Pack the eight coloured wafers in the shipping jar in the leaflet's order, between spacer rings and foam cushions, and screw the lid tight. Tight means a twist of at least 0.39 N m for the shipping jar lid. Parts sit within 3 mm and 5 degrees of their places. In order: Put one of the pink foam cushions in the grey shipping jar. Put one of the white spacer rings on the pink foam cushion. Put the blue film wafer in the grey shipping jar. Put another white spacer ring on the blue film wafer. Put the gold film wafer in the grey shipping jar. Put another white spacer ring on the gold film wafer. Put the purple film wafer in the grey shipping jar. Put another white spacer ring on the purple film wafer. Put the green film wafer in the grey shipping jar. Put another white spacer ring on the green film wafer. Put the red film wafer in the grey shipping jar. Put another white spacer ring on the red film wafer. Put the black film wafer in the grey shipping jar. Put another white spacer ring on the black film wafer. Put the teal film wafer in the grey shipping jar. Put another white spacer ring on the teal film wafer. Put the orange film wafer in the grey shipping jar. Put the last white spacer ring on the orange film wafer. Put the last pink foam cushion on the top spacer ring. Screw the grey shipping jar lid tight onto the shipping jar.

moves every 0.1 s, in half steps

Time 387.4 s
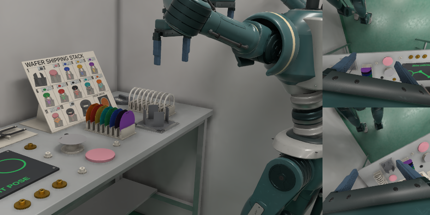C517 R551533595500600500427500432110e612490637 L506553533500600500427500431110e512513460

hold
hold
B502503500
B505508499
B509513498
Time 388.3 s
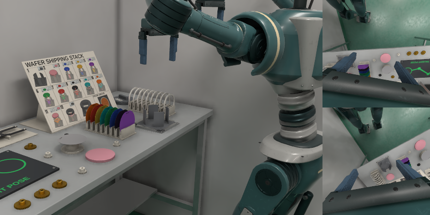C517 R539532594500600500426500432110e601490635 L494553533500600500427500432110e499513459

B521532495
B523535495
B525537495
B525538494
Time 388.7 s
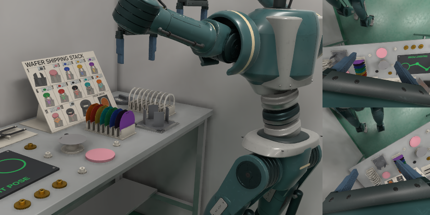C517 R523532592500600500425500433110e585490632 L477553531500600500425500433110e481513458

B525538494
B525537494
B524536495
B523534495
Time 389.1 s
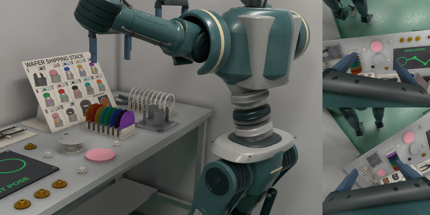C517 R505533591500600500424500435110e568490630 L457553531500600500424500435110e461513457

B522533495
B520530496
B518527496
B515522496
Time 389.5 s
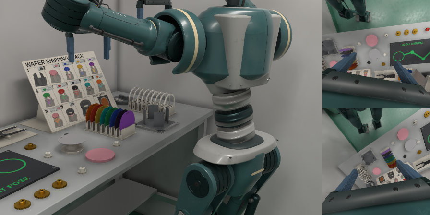C517 R490533590500600500423500436110e554490628 L441553530500600500424500436110e444513456

B512518497
B509514498
B506509499
hold
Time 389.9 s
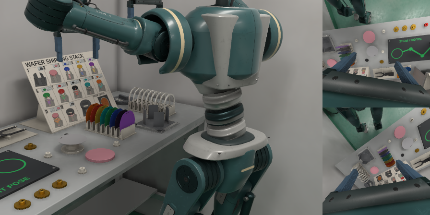C517 R482533589500600500423500436110e547490627 L434553530500600500423500436110e436513456

hold
hold
hold
hold
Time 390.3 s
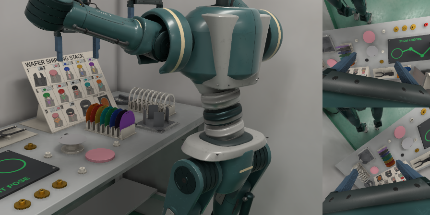C517 R483532589500600500423500436110e547490627 L434553530500600500423500436110e436513456

hold
hold
hold
R500500498
R500502494496500500500
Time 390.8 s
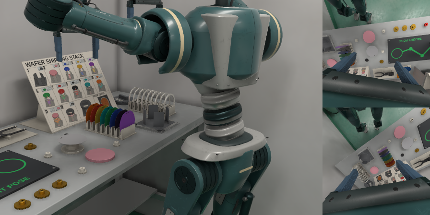C517 R483532589500600500423500436110e547490627 L434553530500600500423500436110e436513456

R499504486488500501500e502502504
R497504476482500501500e504504506
R496504468476502503500e504506508
R496502460470504504500e507508512
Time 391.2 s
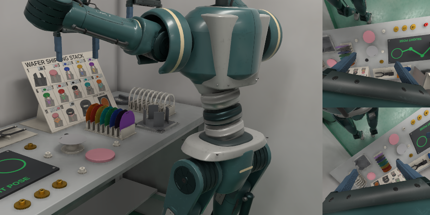C517 R482533583498599485422489438110e547491628 L434553530500600500423500436110e436513456

R495500452462506502500e509510514
R493494444456506503500e509512514
R489486441450510505500e511514517
R486474439446514505500e513514519
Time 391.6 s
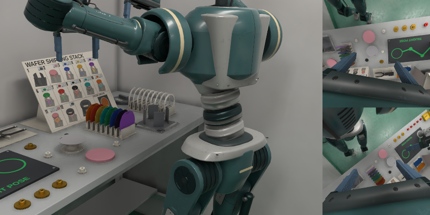C517 R480532573495591458420471447110e549493631 L434553530500600500423500436110e436513456

R480464439440518503500e513516519
R475452445436524502500e515518521
R465440456432530500500e517520523
R456430470430536498500e517522523
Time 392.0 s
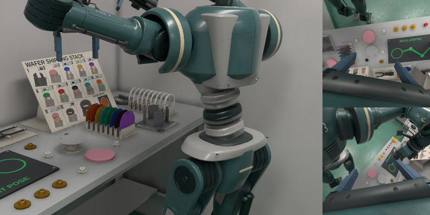C517 R474520561480558421414451486110e552496635 L434553530500600500423500436110e436513456

R447422489428544496500e519524523
R439422516427550492500e521528525
R430428542427554486500e521528523
R422440569427560482500e523528523
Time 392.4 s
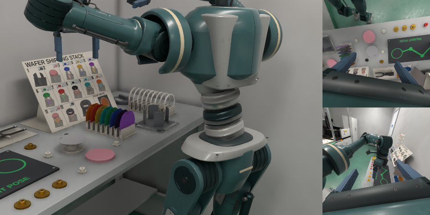C517 R462506564455519413415461535110e556502640 L434553530500600500423500436110e436513456

R419462597429564476500e523528523
R423488619432566468500e525528523
R430520638434570460500e529530522
R444554649437570454500e529530520
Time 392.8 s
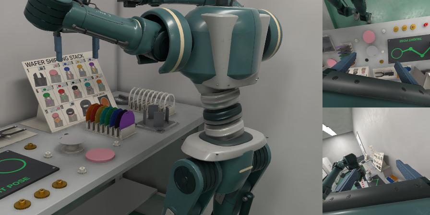C517 R444504592415496447447517583110e562507644 L434553530500600500423500436110e436513456

R463588650441568445500e529530518
R486620641444564439500e527530516
R511646628450562435500e529530516
R534656612458556432500e525530515
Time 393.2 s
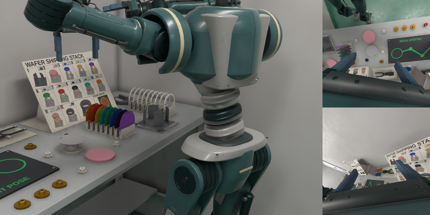C517 R443530621404525488506562578110e568514648 L434553530500600500423500436110e436513456

R551652589472546431500e519526511
R562638569488534435500e512524507
R567618552500522438500e506522506
R569598544509510441500e498522504
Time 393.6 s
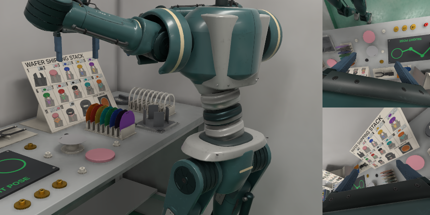C517 R456559635425565504551554567110e571519650 L434553530500600500423500436110e436513456

R568582536513502445500e498522504
R570570530513496447500e494520502
R571560522511490449500e496520502
R571550514507486452500e496520502
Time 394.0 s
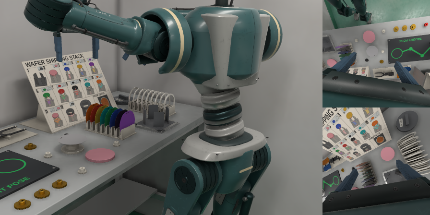C517 R469572641450586508562529572110e571524651 L434553530500600500423500436110e436513456

R569542510503486456500e498520502
R566534506502484458500e494514500
R562528502500484462500e494514500
R554520499498484468500e494514500
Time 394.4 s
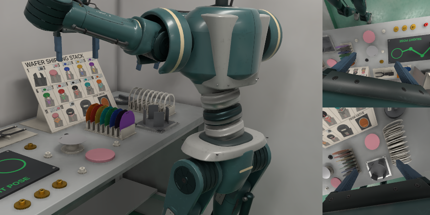C517 R485580642480598505559508581110e570528651 L434553530500600500423500436110e436513456

R550514499496486472500e496510500
R544510497497488476500e498508500
R534506498497490480500e498508500
R526506499495492484500e498508500
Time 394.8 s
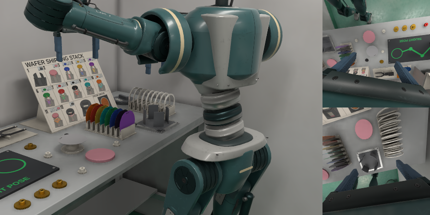C517 R493582642495600502553501585110e570530651 L434553530500600500423500436110e436513456

R516504499497494490500e498506500
R510502499500498494500
hold
hold
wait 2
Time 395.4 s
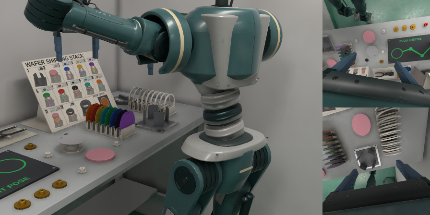C517 R495583641500600500551500586110e570531651 L434553530500600500423500436110e436513456

L500502500500496500500
L498506498502490498500
L496508496502486498500e500514494
L494512496502480498500e502512492
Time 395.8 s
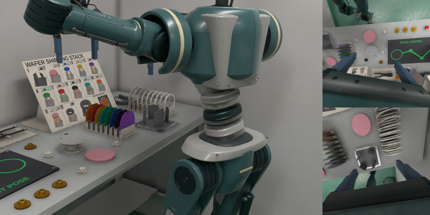C517 R495583641500600500551500586110e570531651 L434554530501600501427501432110e436515456

L494516496504474498500e503516490
L496520498504470496500e499526490
L496522498504466494500e498530492
L496526500504462492500e498534492
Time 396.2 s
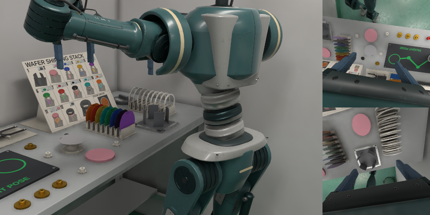C517 R495583641500600500551500586110e570530651 L433558529503600504441505419110e436519454

L498528506504460492500e494540496
L501532510504458492500e492540502
L503534514501458490500e490538505
L505534518501458490500e487536511
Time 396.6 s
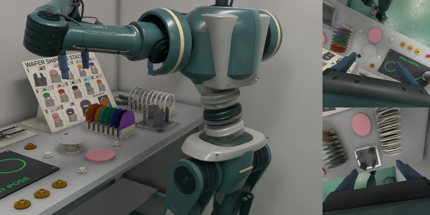C517 R495583641500600500551500586110e570531651 L433565531508599508472510404110e434528454

L507534522499458490500
L512532527497460490500e481540521
L516532531496462492500
L516530533496462494500e476540535
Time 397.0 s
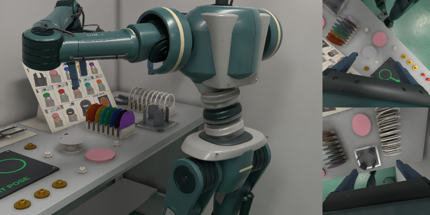C517 R495583641500600500551500586110e570530651 L435572537513599510503509400110e430538459

L516528535496464496500e480510529
L516522535494466498500e478494533
L518520533492468498500e478498539
L516520529492470500500e480500541
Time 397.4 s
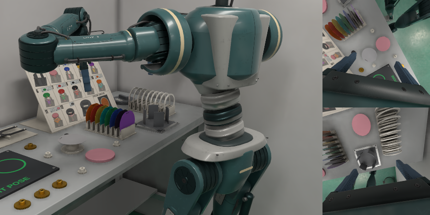C517 R495583641500600500551500586110e570531651 L438578544512599508528505404110e426539466

L514518527492472502500e482498537
L511514523492474504500e484496535
L511512519492476506500e486492533
L507510518492478508500e486486531
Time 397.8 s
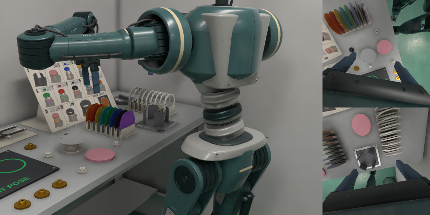C517 R495583641500600500551500586110e570530651 L441581549508600504547500412110e422538474

L505508514494482508500e490486529
L503506510496484508500e491486521
L500504508496486506500e493486514
L498504506496490504500e495490514
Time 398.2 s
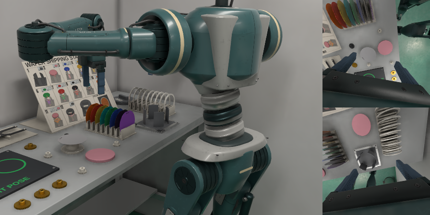C517 R495583641500600500551500586110e570531651 L442583552502600501556500417110e420535479

L500502504498492504500
L500502502
hold
hold
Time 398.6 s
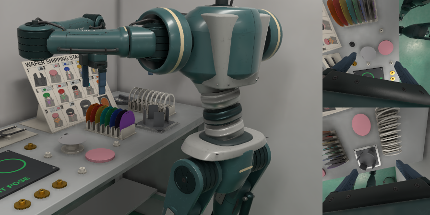C517 R495583641500600500551500586110e570530651 L442583552500600500560500420110e420535481

R507494512 L504518494500504500500
R516490529 L507540486500510500500
R531490554 L513568475500516500500
R544494576498498500500 L516588469500522500500
